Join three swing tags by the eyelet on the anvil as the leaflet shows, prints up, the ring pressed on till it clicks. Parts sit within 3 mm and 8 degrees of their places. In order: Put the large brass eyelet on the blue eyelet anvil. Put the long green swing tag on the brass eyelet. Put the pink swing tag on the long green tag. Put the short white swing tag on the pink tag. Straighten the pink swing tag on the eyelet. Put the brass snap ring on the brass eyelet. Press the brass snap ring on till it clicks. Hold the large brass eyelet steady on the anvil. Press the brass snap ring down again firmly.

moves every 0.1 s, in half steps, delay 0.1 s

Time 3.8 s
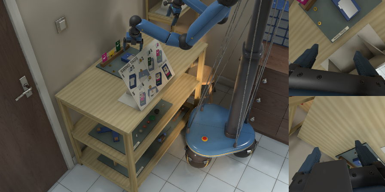C544 R540795755471595513530522407094e623766711 L471788652485598515599515504094e553752619

hold
R498492502503500504500 L493488505
R495480505503500508500 L482468513
R493466509506500513500 L475448518503500508500
R490454512509500519500 L475432518508500521500
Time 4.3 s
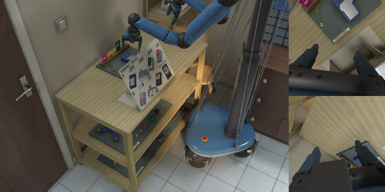C544 R539792756467593515529525408094e623766710 L468783654484598515599516504094e551750620

R488444514512500520500 L482428513512500533500
R488440514514500522500 L491434506514500536500
R488438514514500524500 L498444498515500538500
R488436514512500524500 L499450496515500538500
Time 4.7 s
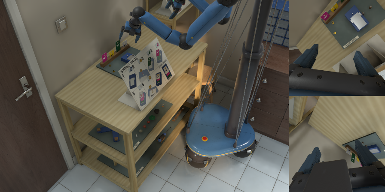C544 R536780759453585523524538411094e625766709 L465768657462589523592538507094e553752620

R488440514512500522500 L501456496515500538500
R488446514512500520500 L505462493515500538500
R488452512511500518500 L507468493514500536500
R491460510509500517500 L507472493514500532500
